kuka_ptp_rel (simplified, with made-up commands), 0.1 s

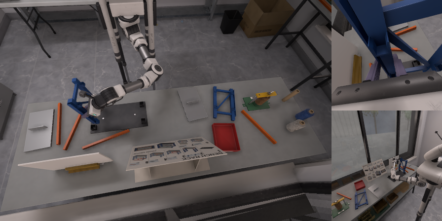R joints -23 77 63 85 79 72 38, 797 -312 210, 0 -77 -64, -100 5 -6, 32. Torso joints 687. Base. Camera 1215 17 981, -42 13 -90, 19 98 5

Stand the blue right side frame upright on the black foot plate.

PTP_REL {A1 0.49, A2 -0.05, A3 0.00, A4 -0.47, A5 -0.19, A6 -0.32, A7 -0.45}
GRIP(0.0)
